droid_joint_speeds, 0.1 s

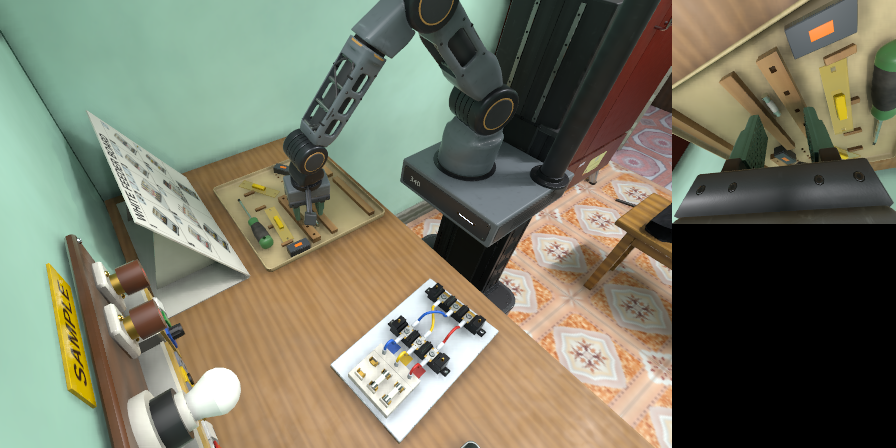R joints 13 35 110 -14 37 -74, 468 -124 859, -5 -14 -99, 95 -31 -1, 45. Torso joints 498. Base. Camera 796 447 1484, -41 -56 -72, -81 58 0

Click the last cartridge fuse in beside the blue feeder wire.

[-0.14, 0.18, -0.28, -0.32, 0.54, 1.33, 0.52, 0.000, 0.000, 0.000, 0.00]
